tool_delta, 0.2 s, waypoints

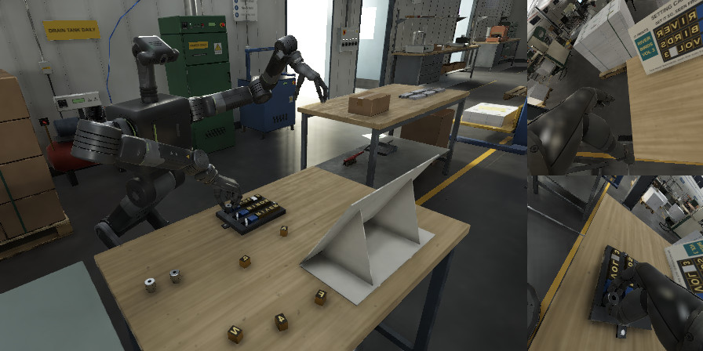R -148 569 973, -1 100 1, 90 1 44, 17, tips 14 30 124, 24 61 125, 5 62 125, -10 43 56, -22 42 51. L 171 256 1258, 0 100 0, -88 0 48, 96, tips 15 12 123, 21 -106 124, 4 -106 125, -13 -107 122, -28 -104 102. Base. Camera 612, -2 42 91, 100 4 0

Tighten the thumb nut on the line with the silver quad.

R498500500499500546485t502521492i498489496m500490496r500500501l500500500 L500500500 B500500500
